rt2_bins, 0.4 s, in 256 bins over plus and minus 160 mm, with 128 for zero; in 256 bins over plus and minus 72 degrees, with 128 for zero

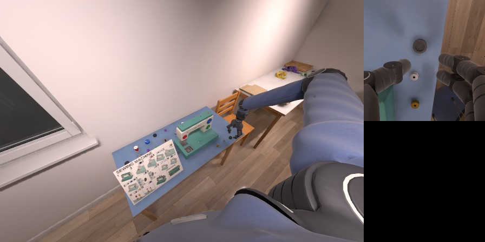R 653 -741 830, -1 1 -100, -96 -27 1, 43, tips 0 -33 176, 15 32 178, -15 32 178. Base. Head -20 45. Camera 134 -39 1745, 66 -24 -71, -34 -94 0

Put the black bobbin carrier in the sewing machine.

0 128 127 128 128 128 128 183 128 128 128 128 128 128 128 128 128 128 128 128 128 128
